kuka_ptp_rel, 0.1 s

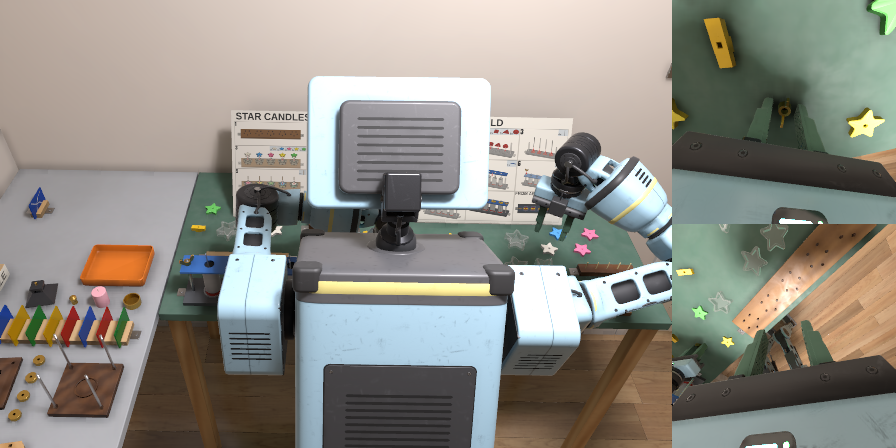R joints 131 80 -73 127 -70 112 -99, 350 -376 251, 0 0 -100, -51 -86 0, 44. L joints 110 11 -95 100 80 -85 57, 425 -20 14, 0 0 -100, -55 -83 0, 29. Torso joints 379. Base. Camera -614 109 1164, 73 0 -68, 1 -100 1

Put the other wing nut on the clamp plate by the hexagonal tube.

L: GRIP(0.0)
